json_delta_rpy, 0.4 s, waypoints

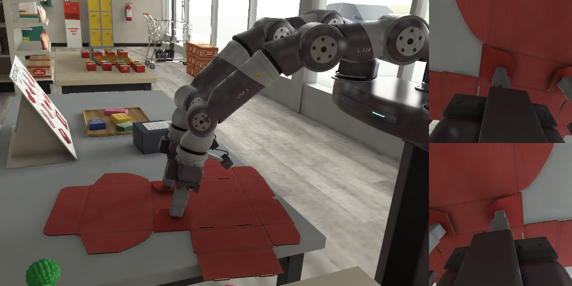R 643 -71 26, 24 -2 -97, -4 -100 1, 0. L 644 81 26, 23 -1 -97, -4 -100 0, 0. Base. Camera 762 841 472, -24 -91 -34, -97 24 4

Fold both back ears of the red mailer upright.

{"right": {"position": {"x": -17.7, "y": 4.6, "z": 55.8}, "rotation": {"roll": 0.4, "pitch": 2.0, "yaw": 0.0}}, "left": {"position": {"x": -15.3, "y": -6.1, "z": 56.2}, "rotation": {"roll": -0.1, "pitch": 1.9, "yaw": 0.0}}, "base": {"forward": 0.0, "left": 0.2, "turn_left": 0.0}}
